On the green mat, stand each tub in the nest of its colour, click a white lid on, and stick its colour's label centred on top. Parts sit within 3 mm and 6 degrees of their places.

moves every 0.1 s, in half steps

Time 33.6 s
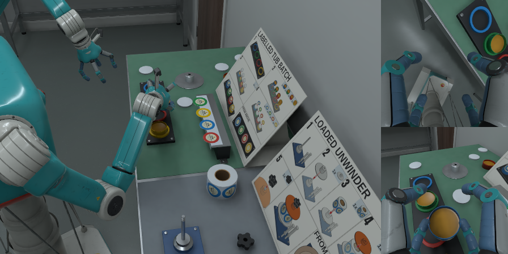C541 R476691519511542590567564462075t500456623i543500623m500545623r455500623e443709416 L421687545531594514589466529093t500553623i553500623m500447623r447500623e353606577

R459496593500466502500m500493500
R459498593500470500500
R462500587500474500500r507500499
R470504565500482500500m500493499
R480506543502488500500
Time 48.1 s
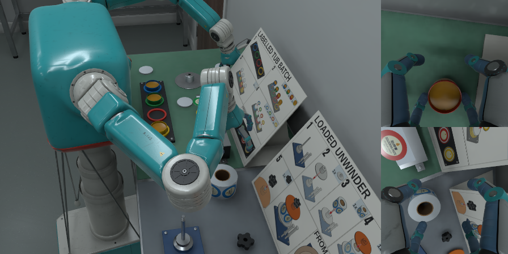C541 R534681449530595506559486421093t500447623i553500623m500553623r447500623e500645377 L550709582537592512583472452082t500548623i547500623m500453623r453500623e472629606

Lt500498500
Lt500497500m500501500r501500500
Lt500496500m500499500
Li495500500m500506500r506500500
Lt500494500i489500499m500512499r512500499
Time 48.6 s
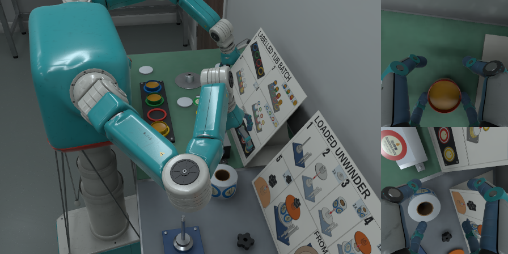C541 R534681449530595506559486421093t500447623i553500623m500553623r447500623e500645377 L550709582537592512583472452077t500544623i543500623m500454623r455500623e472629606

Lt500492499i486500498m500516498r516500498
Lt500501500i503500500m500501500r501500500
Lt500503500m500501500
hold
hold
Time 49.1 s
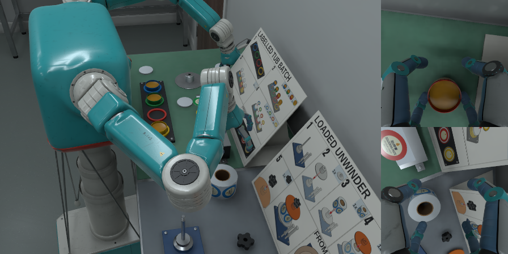C541 R534681449530595506559486421093t500447623i553500623m500553623r447500623e500645377 L550709582537592512583472452076t500543623i542500623m500454623r455500623e472629606

L498476500m500503500r502500500
L496456499500502500500
L477436498500510500500m500504499
L451430501500520500500r503500499
L425442500500528500500
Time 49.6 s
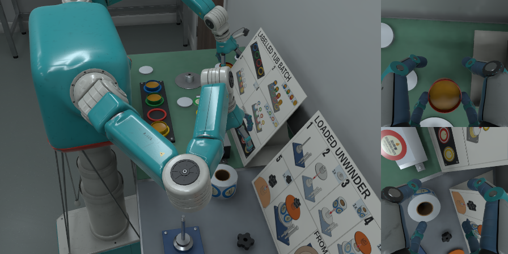C541 R534681449530595506559486421093t500447623i553500623m500553623r447500623e500645377 L542696582539592508578472444075t500543623i543500623m500455623r454500623e467621611

L406466498500532500500m500504500r504500500e442454556
L401482495500534500500e441464552
L404492488498536500500r505500500e442474548
L412496476498536502500m500505500e456488535
L418496465500536502500e466490525
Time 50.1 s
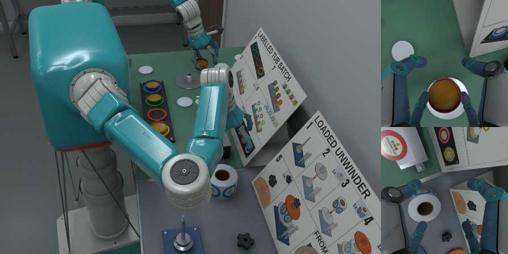C541 R534681449530595506559486421093t500447623i553500623m500553623r447500623e500645377 L517693577539592495555472421075t500543623i543500623m500455623r455500623e452612624

L426494455500536500500r506500500e476490515
L433494448500536500500
L438496443500536502500
L444496440500536500500
L447496435500536500500m500506500r506500499
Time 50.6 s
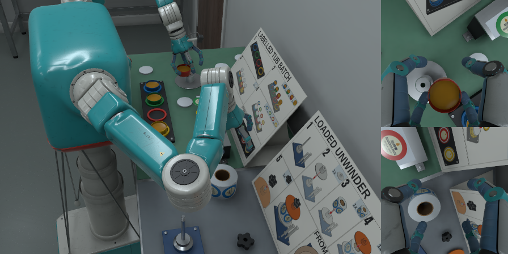C541 R534681449530595506559486421093t500447623i553500623m500553623r447500623e500645377 L500693562535592482525473407075t500543623i543500623m500455623r455500623e448610626

L448496431498536500500e519494482
L450494428498536500500e525490473
L451494424500536502500r506500500
L450496420500536502500
L449496416500534500500
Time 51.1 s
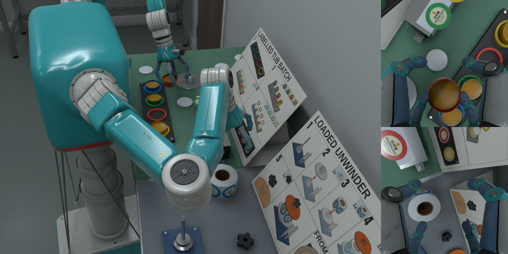C541 R534681449530595506559486421093t500447623i553500623m500553623r447500623e500645377 L487692540526592472493473404075t500543623i543500623m500455623r456500623e456609618

L449496414500534500500m500507499r507500499
L448496412498530500500e548498434
L448502412498524500500
L452508420500516500500
L464516440500508500500m500508499
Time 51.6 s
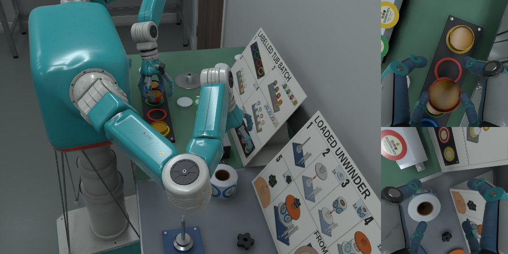C541 R534681449530595506559486421093t500447623i553500623m500553623r447500623e500645377 L473694517519592467472473408075t500543623i543500623m500455623r456500623e470610600

L477520464
L488512482
L495502495
hold
Lr508500499
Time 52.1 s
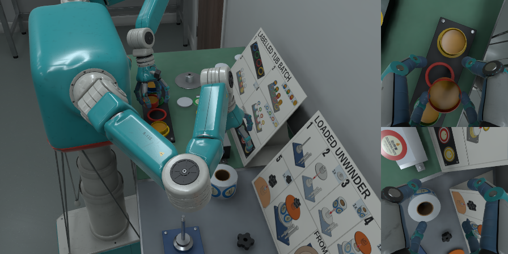C541 R534681449530595506559486421093t500447623i553500623m500553623r447500623e500645377 L471696514519592466471472408074t500543623i543500623m500456623r456500623e474614595

Lm500508500r508500500
hold
L500498500
hold
L500498500
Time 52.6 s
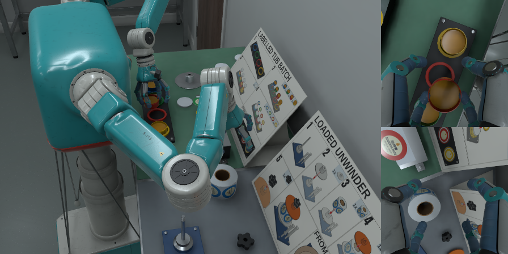C541 R534681449530595506559486421093t500447623i553500623m500553623r447500623e500645377 L471696514519592466471472408074t500543623i543500623m500456623r456500624e474614595

Lr509500499
hold
hold
L507508495m500509499
L516518489
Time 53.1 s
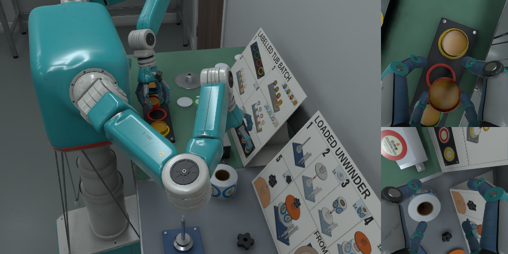C541 R534681449530595506559486421093t500447623i553500623m500553623r447500623e500645377 L473698513519592466471472408074t500543623i543500623m500456623r456500623e474615594

L520528486e511522486
L518532486r509500498e513526481
L511528492e510526488
L503520495e507522493
L498516498m500509498e504520501
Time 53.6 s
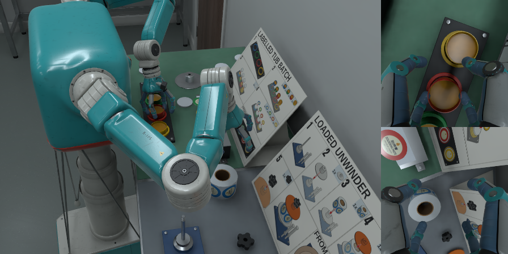C541 R534681449530595506559486421093t500447623i553500623m500553623r447500623e500645377 L476706511519592466471472408074t500543623i543500623m500456623r456500623e477622591

L500510500t500504501i504500501m500505499r505500500e502514500
L500506500t500508500i508500500m500500499r499500500e502508498
Lm500499500r498500500e500504502
Lt500505500m500498500r497500500
Lm500497500r497500500
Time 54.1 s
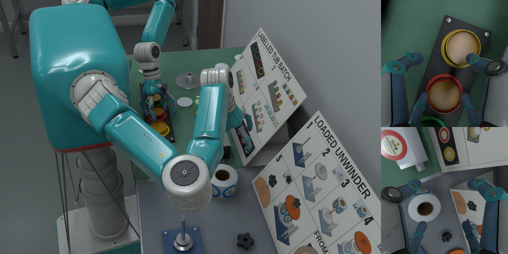C541 R534681449530595506559486421093t500447623i553500623m500553623r447500623e500645377 L476707511519592466471472408084t500551623i551500623m500454623r453500623e477624591

Lm500496500r497500500
Lm500496500r497500500
L498498500m500496500r497500500
Lr497500500
hold
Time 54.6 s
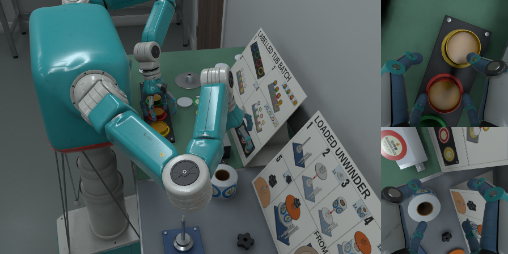C541 R534681449530595506559486421093t500447623i553500623m500553623r447500623e500645377 L476707511519592466471472408090t500552623i551500623m500449623r449500623e477624591

hold
L500476500t500495500i495500500m500505500r505500500e496478501
L503456506t500494500m500506500e489456506
L521452533502500502500i495500500r506500500e475444529
L539460564507500503500e463444552
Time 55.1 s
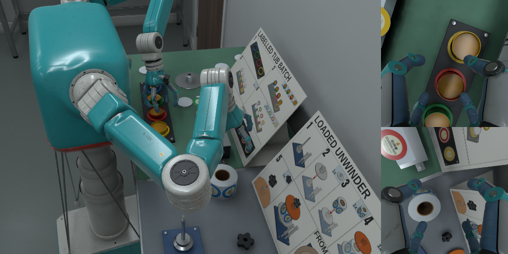C541 R534681449530595506559486421093t500447623i553500623m500553623r447500623e500645377 L480699516519593468472474408080t500546623i547500623m500454623r454500623e474616594

L553472584507498505500t500502500i498500500m500502500e457456561
L558486589507498507500t500498500i492500500m500508500r507500500
L560494588509500506500t500499500i499500500m500501500r501500500
L560496590511500506500t500497500i496500500m500504500r504500500
L560498590511500506500t500499500i503500500m500497500r497500500
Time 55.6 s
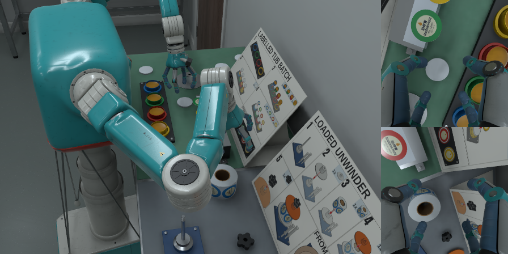C541 R534681449530595506559486421093t500447623i553500623m500553623r447500623e500645377 L496696541514596476474480406074t500545623i542500623m500458623r458500623e464609610

L560498590511500506500
L560498590511498506500
L560496590511498506500
L558498591514500508500e494510511
L560498588514500508500e501510504
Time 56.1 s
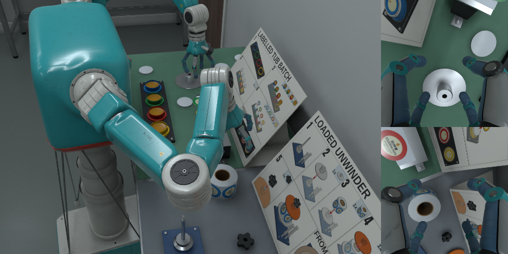C541 R534681449530595506559486421093t500447623i553500623m500553623r447500623e500645377 L512697567507599486476489404076t500545623i545500623m500455623r455500623e459613617

L560498588511498506500e506516501
L560498588511498506500
L560498590511500504500
L560500590509500504500
L557506587509498504500
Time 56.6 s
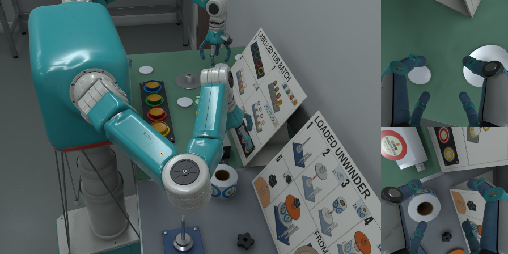C541 R534681449530595506559486421093t500447623i553500623m500553623r447500623e500645377 L528697592502600496478496403076t500545623i545500623m500455623r455500623e462619617

L554512581509498504500
L542518559
L526520538504500499500
L510512519
L501502506502500500500
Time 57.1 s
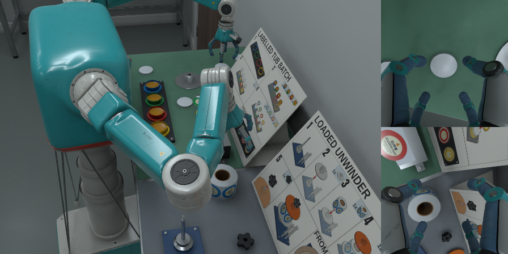C541 R534681449530595506559486421093t500447623i553500623m500553623r447500623e500645377 L536702604500600500479500402076t500545623i545500623m500455623r455500623e467628612

hold
hold
L498514502t500496500i496500500m500504500r504500500
L499532504t500497500i495500500r505500500
L498548502t500497500i497500500m500503500r503500500
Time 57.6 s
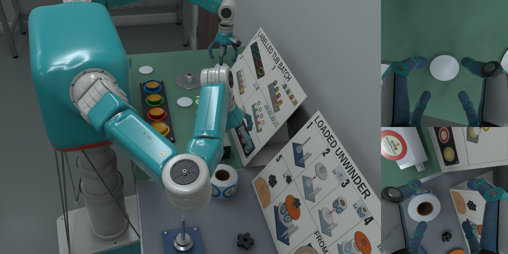C541 R534681449530595506559486421093t500447623i553500623m500553623r447500623e500645377 L536707605500600500478500402071t500542623i542500623m500458623r458500623e468630612

L498554502t500497500i496500500m500504500r504500500
L498544502t500496500i496500500m500504500r504500500
L498528500t500499500i499500500m500501500r501500500
L498512500t500501500i501500500m500499500r499500500
hold
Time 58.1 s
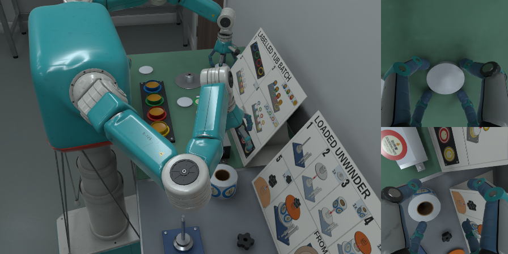C541 R534681449530595506559486421093t500447623i553500623m500553623r447500623e500645377 L536715605500600500478500402066t500540623i539500623m500461623r460500623e469636611

hold
Lt500495500i497500501m500503501r504500500
Li496500501m500504501r505500500
Lt500495500
Lt500496500i495500500m500505500r504500500
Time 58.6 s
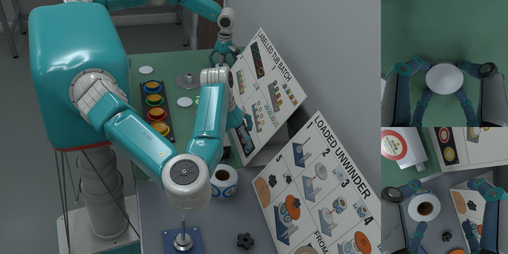C541 R534681449530595506559486421093t500447623i553500623m500553623r447500623e500645377 L536715605501600500478501402061t500536623i538500623m500462623r464500623e469636611

Lt500496499i495500499m500505499r504500499
Li495500499m500505499
L496504499t500497499i495500499m500505499r503500499
Lr503500500
hold
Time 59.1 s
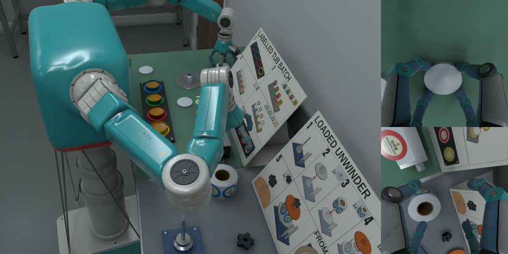C541 R534681449530595506559486421093t500447623i553500623m500553623r447500623e500645377 L537715605501600501478501402057t500533623i536500623m500463623r466500623e469636611

hold
L496482499r502500500
L493458495t500499500i497500500m500504500
L483428485500502500500
L466418470500506500500i498500500m500503500r502500500e477428521
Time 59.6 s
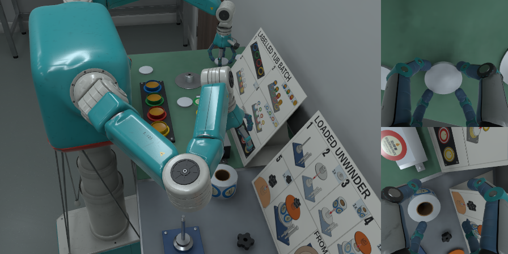C541 R534681449530595506559486421093t500447623i553500623m500553623r447500623e500645377 L534705603500600500477500403057t500534623i536500623m500463623r466500623e467631613

L446428453500506500500r501500500
L431450438500506502500m500502500
L421468430500508502500
L419482426500510500500
L417488426500510500500
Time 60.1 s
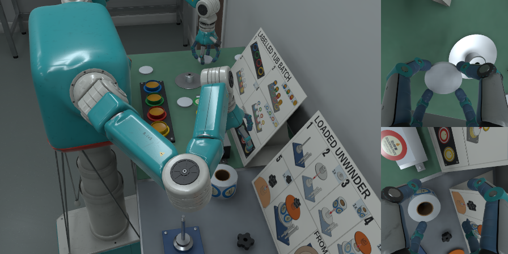C541 R534681449530595506559486421093t500447623i553500623m500553623r447500623e500645377 L515695585500600500470501405057t500533623i536500623m500463623r465500623e458614619

L417492426498510500500
L419494426498510502500e493470493
L419492426500510502500
L418492424500508500500
L418492424500508500500t500499500
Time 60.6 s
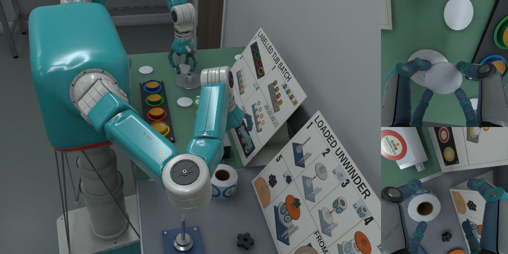C541 R534681449530595506559486421093t500447623i553500623m500553623r447500623e500645377 L492694564500600500462500408057t500533623i536500623m500463623r465500623e457607617

L417494426500508500500
L419494426500508500500i499500500e521478461
L421496428500508502500e525478452
L426498433500508500500e529484448
L441502446e526492454
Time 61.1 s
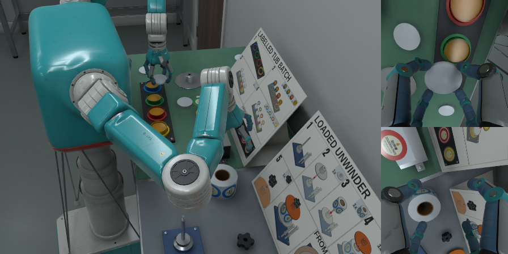C541 R534681449530595506559486421093t500447623i553500623m500553623r447500623e500645377 L472694544501600500455501411057t500534623i536500623m500463623r465500623e463601605

L458504463498502500500e520498466
L478504482
hold
hold
Lm499502500
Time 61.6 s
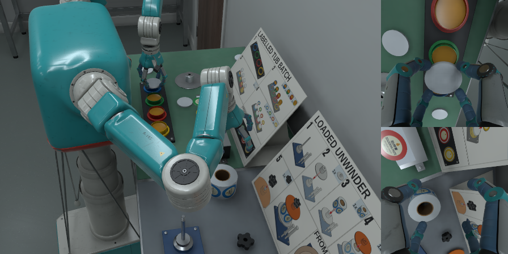C541 R534681449530595506559486421093t500447623i553500623m500553623r447500623e500645377 L468695541500600500454500411057t500534623i536500623m500463623r465500623e465601601

L499500496m499502500
L500516490m499502500
L502534481
L504544481
L503544483
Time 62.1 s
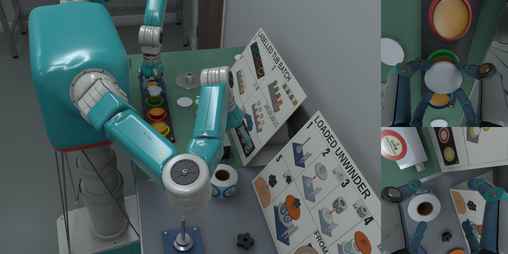C541 R534681449530595506559486421093t500447623i553500623m500553623r447500623e500645377 L469703537500600500454500411057t500534623i536500623m500463624r465500623e470606596

L500534490
L499520496
L498508500t500499500i499500500m500501500r501500500
Lt500501500i501500500m500499500r499500500
Lt500502500i502500500m500497500r497500500
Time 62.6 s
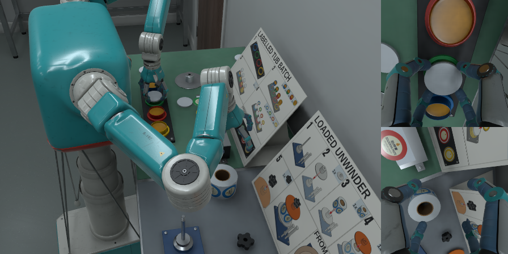C541 R534681449530595506559486421093t500447623i553500623m500553623r447500623e500645377 L469707537500600500454500411058t500534623i537500623m500463624r465500623e473610594

Lt500504500i504500500m500496500r496500500
Lm500496500r496500500
Lt500504500i501500500m500499500
Lm500501500
hold
hold
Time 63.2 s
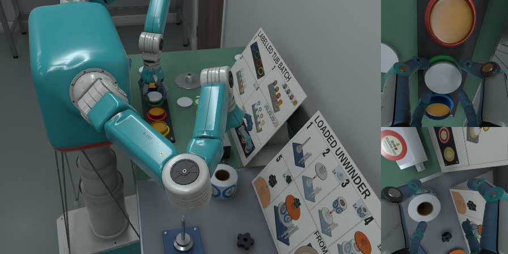C541 R534681449530595506559486421093t500447623i553500623m500553623r447500623e500645377 L469707537500600500454500411066t500539623i539500623m500460624r461500623e473610594

L500490500
L500482500t500496500i496500500m500505500r504500500
L498484500t500488500i488500500m500512500r512500500
Lt500488500i488500500m500513500r512500500
Lt500493500i494500500m500506500r506500500
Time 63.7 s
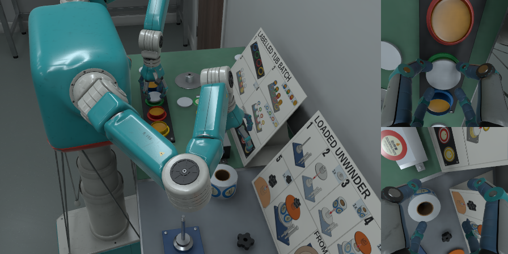C541 R534681449530595506559486421093t500447623i553500623m500553623r447500623e500645377 L469705537500600500454500411048t500530623i531500623m500469624r469500623e472609595

Lt500489496i484500495m500517494r516500495
Lt500497500i496500500m500504500r503500500
Lt500490496i485500494m500516494r515500494
Lt500481491i474500486m500526486r526500486
Lt500502502i503500502m500496502r497500502
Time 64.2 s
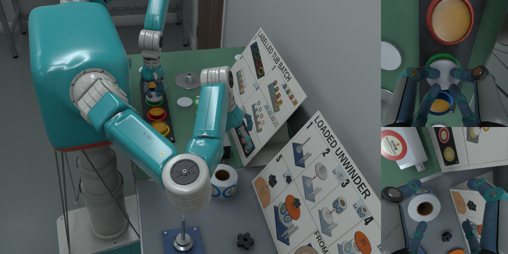C541 R534681449530595506559486421093t500447623i553500623m500553623r447500623e500645377 L469705537500600500454500411016t500516619i513500618m500487618r486500618e472609595

L500504498t500508504i511500505m500488505
L500512498e505504493
L498516500
L498518500i504500501
L498526500t500503501i504500502m500495502r496500501
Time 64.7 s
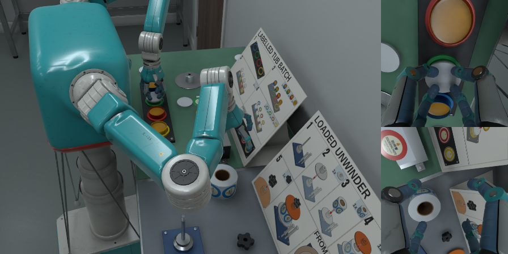C541 R534681449530595506559486421093t500447623i553500623m500553623r447500623e500645377 L469706536500600500454500411030t500523622i521500622m500479622r479500622e472610594

L500530502i505500502m500494502r495500501
L500532502t500504502i506500502r494500502
Li507500503m500493503r494500503
Lt500501501i499500501m500500501r500500501
L502498500500500500500t500495499i491500498m500508498r508500498
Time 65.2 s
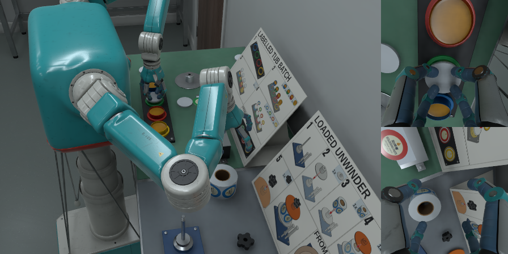C541 R534681449530595506559486421093t500447623i553500623m500553623r447500623e500645377 L469707536500600499454499411030t500523621i521500621m500479621r478500621e472610594

Lt500490497i485500494m500515494r515500494
R500496500 L500502500t500490496i485500493m500515493r515500493
Lt500493497i491500495m500510495r510500495
Li497500499m500503499r504500499
L500500500t500512505i517500507m500483507r483500507
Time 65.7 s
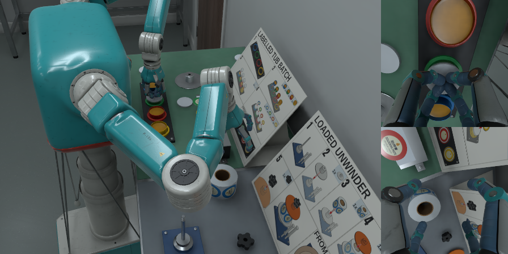C541 R534681449530595506559486421093t500447623i553500623m500553623r447500623e500645377 L469707537501600499454499411007t500512618i508500616m500492616r492500616e472610594

L500506500
L498510498i515500506r485500506
L498516500t500511504i511500504m500489504r489500504
L498520500t500512505i511500505m500489505r489500505
L498524500t500513505i513500505m500487505r487500505
Lt500515506i515500506m500485506r485500506
Lt500517506i517500506m500484506r483500506
Lt500518506i518500506m500482506r482500506
L498526500t500520507i520500506m500480507r480500507
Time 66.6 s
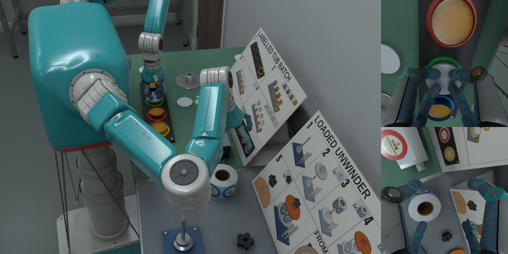C541 R534681449530595506559486421093t500447623i553500623m500553623r447500623e500645377 L469707536501600499454500411022t500518620i517500620m500483620r483500620e472610594

Lt500521507i521500506m500479507r479500507
L498526502t500522507i522500506m500478507r477500507
L498516502t500522506i522500506m500477506r477500506
L498500502t500523505i521500505m500475506r475500506
L505476505502492502500t500518500i527500501m500469502r469500502
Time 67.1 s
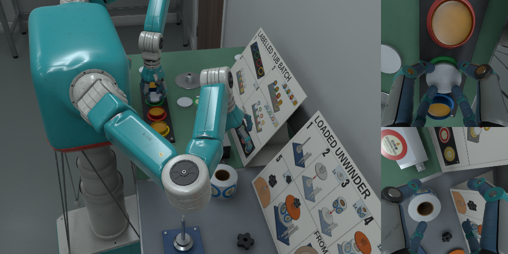C541 R534681449530595506559486421093t500447623i553500623m500553623r447500623e500645377 L469706536501600499454499411053t500539626i535500626m500472624r472500624e472610595

L516452507500482502500t500507497i516500498m500463497r463500497
L531448504500474500500t500504497i506500497m500484496r484500496e479462516
L544464504500468500500t500500498i499500498m500501498r501500498
L550480505500466500500i497500499m500511499r511500499
L552490506500466500500m500510500r510500500
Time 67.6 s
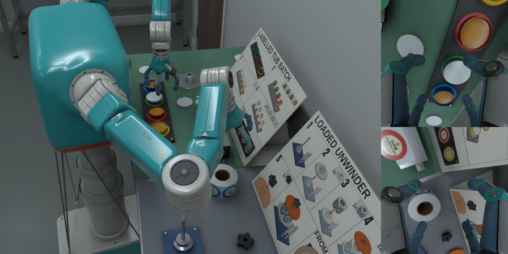C541 R534681449530595506559486421093t500447623i553500623m500553623r447500623e500645377 L479696538500600499477499403083t500545623i547500623m500449623r449500623e468604598

L552496506502466500500
L550498507502466500500i499500500
L550504507500468500500
L552510506500470500500
L544518504500474500500
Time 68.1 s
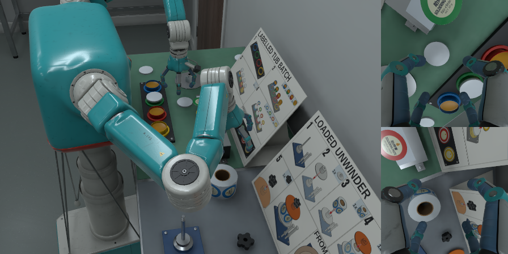C541 R534681449530595506559486421093t500447623i553500623m500553623r447500623e500645377 L493697540500600500509500400077t500545623i546500623m500454623r454500623e470607597

L529522503500482500500
L513516502500490500500
hold
hold
hold
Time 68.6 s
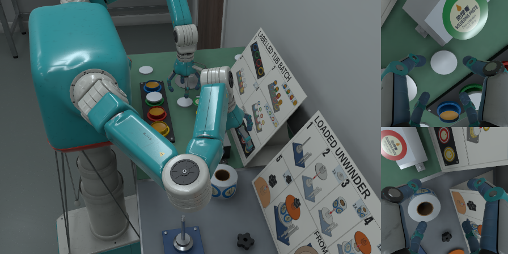C541 R534681449530595506559486421093t500447623i553500623m500553623r447500623e500645377 L497701540500600500517500402077t500545623i546500623m500455623r454500623e472610597

L500498500
L500504500t500496500i495500500m500505500r505500500
L498520500t500497500i496500500e506506491
L500536498t500499500i499500500m500501500r501500500e511516486
L502550498t500498500i497500500m500503500r503500500e516532487
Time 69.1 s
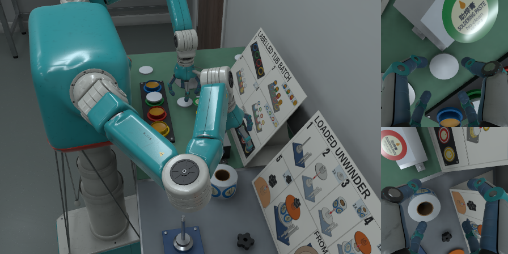C541 R534681449530595506559486421093t500447623i553500623m500553623r447500623e500645377 L498707540500600500517500401071t500543623i543500623m500458623r458500623e473612595

L500556498t500497500i496500500m500504500r504500500
L498544500t500499500i498500500m500502500r502500500
L498526500
L500510500m500499500r499500500
hold
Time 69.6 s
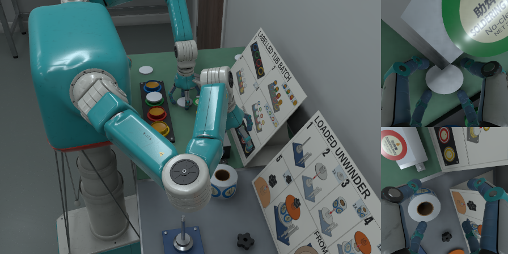C541 R534681449530595506559486421093t500447623i553500623m500553623r447500623e500645377 L498715540500600500517500402068t500541623i539500623m500460623r460500623e475619593

hold
Lt500495500i495500500m500505500r505500500
hold
Lt500495500r505500500
L496500499t500498500i498500500m500502500r501500500
Lt500497499i495500499m500505499r504500499
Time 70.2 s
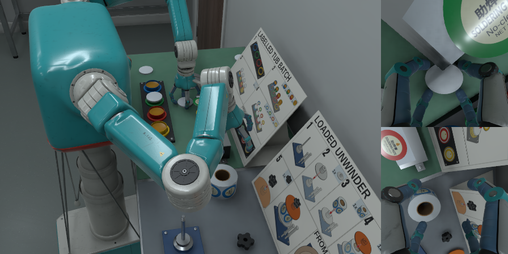C541 R534681449530595506559486421093t500447623i553500623m500553623r447500623e500645377 L498715540500600500517500402060t500536623i538500623m500463623r464500623e475618593

Lr504500499
hold
Lt500498500i496500500
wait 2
L496482499500498500500
L496460499500496500500t500499500r502500500
L490434492500488500500i498500500m500502500r501500500
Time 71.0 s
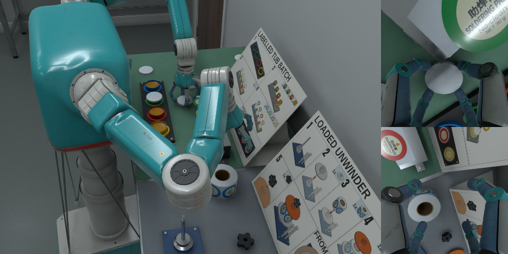C541 R534681449530595506559486421093t500447623i553500623m500553623r447500623e500645377 L498712540500600500519500402057t500535623i536500623m500464623r466500623e475616594

L478420482500478502500
L459426469502472502500
L445442456502468500500
L434462445500466500500e493452454
L430478442500464500500e497460443
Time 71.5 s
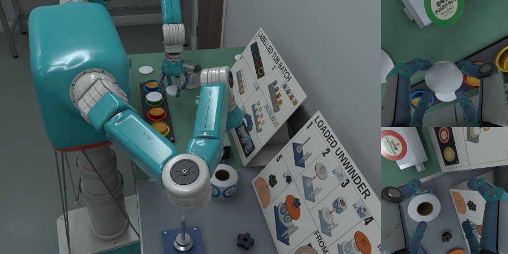C541 R534681449530595506559486421093t500447623i553500623m500553623r447500623e500645377 L486695530500600500544500410058t500535623i536500623m500464623r465500623e471602588

L427488441502466500500
L430492444500470500500
L445500456500478500500
L461504469500488500500
L481504483500494502500
